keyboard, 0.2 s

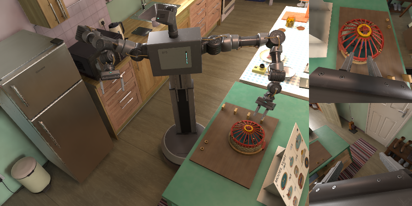R -394 906 1058, 9 64 -76, -94 -20 -28, 110. L 503 1262 1041, -48 77 -43, -66 0 75, 40. Base. Camera 1437, -11 70 71, 99 15 0

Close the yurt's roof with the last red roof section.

L> d19 r19 w20 z40
